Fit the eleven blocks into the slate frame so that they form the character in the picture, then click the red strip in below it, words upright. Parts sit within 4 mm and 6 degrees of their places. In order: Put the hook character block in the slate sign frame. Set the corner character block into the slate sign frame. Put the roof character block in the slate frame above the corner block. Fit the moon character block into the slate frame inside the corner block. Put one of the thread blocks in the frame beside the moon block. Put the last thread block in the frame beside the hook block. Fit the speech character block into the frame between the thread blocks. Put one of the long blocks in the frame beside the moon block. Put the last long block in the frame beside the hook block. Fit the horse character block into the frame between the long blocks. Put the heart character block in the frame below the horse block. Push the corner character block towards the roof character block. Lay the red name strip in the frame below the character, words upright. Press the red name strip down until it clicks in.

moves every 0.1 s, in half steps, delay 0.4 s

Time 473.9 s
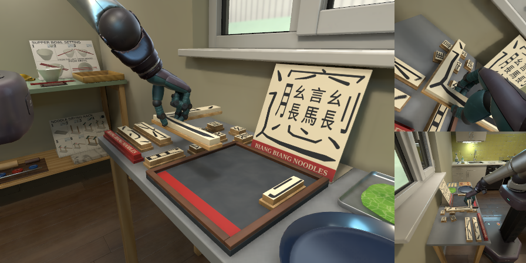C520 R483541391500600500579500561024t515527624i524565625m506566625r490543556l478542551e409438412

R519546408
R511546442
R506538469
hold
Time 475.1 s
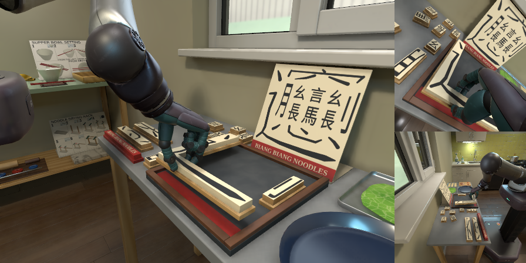C520 R490551359500600500579501562024t515527624i524565625m506566625r490543556l478542551e448453409

R499528503495502494500
R499530503496502495500e493532514
R498528501
R496522502
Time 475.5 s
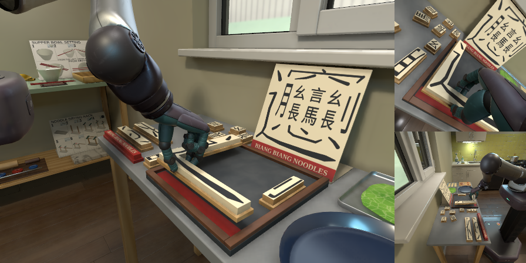C520 R491552359501600499579500561024t516527624i524565625m506566625r490543556l478542551e448454409

R494514505
R494508505503500501500
R494504501505500502500
R494502496506500504500
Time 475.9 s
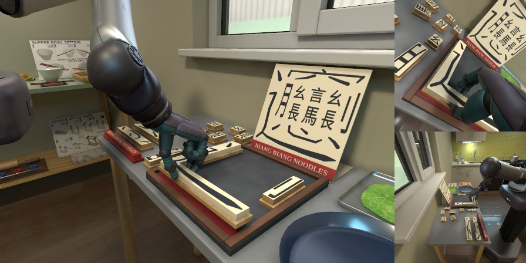C520 R491557359502600497580500561024t516527624i524565625m506566625r490543556l478542551e448459411

R492502493506500504500
R491500491
R490500493
R493498494
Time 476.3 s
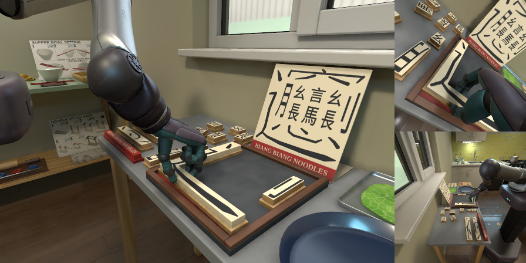C520 R490559360502600498580500560024t516527624i524566625m506566625r490543556l478542551e449459411

hold
hold
hold
R499500498t502517495i499490497m500492497
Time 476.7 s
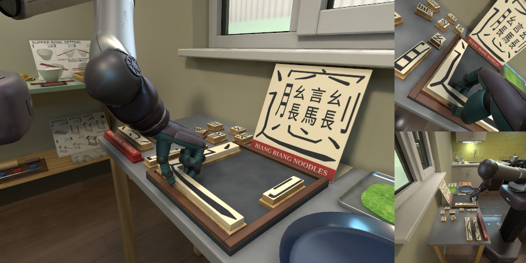C520 R489559359501600500580500561024t516527624i524566625m506566625r490543556l478542551e451460410

Rt500506499i500497499m500497499
Rt500499500i500501500m500501500
R499498498t500497500i500503500m500503500
Rt500496500i500504500m500504500
hold
Ri500503500r500499502l500499502
Rm500501500r500498504
